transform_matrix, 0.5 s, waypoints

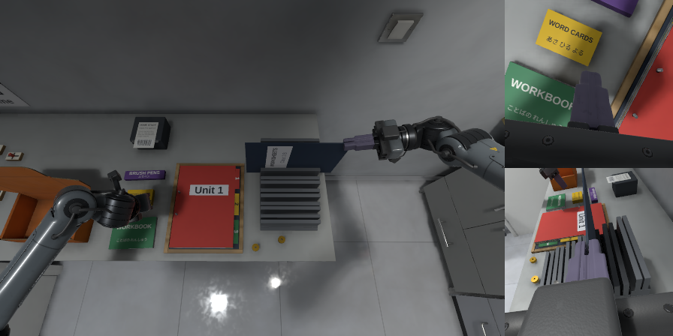R 548 -263 273, 0 97 -26, 100 0 1, 3. L 431 353 106, 35 16 -92, 26 -96 -7, 0. Base. Head 0 66. Camera 220 0 844, 41 0 -91, 0 -100 0
right matrix: -0.012 1.000 0.005 0.548 0.256 -0.002 0.967 -0.263 0.967 0.013 -0.256 0.273; gripper: 0.003
left matrix: 0.898 0.263 0.352 0.431 0.217 -0.962 0.164 0.353 0.382 -0.071 -0.921 0.106; gripper: 0.000
base: 0.000 0.000 0.000
head: 0.001 1.148

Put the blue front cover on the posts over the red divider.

right matrix: 0.019 1.000 0.017 0.545 0.231 -0.020 0.973 -0.256 0.973 -0.014 -0.231 0.351; gripper: 0.000
